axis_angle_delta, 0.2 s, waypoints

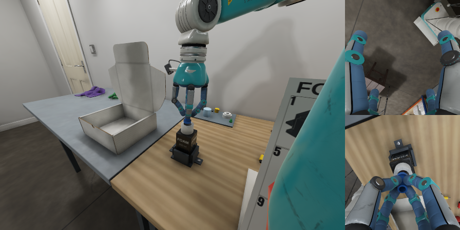R 315 -306 161, 2 1 -100, -77 -64 -2, 10, tips 0 -11 124, 11 0 124, 0 13 124, -13 0 124. L 358 328 378, 0 0 -100, 0 -100 0, 126, tips 0 73 123, 73 0 123, 0 -73 123, -73 0 123. Base. Head -46 26. Camera 141 -66 292, 63 -65 -43, -72 -70 0

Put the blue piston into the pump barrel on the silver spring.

right position: 0.0 -0.1 0.0; rotation: -0.76 -0.65 0.00 0.5; gripper: 0.0; thumb: 0.0 0.6 -0.3; index: -0.9 0.0 -0.4; middle: 0.1 -0.9 -0.5; ring: 0.7 0.0 -0.3
left position: 0.0 0.0 0.0
base: 0.0 0.0 0.0
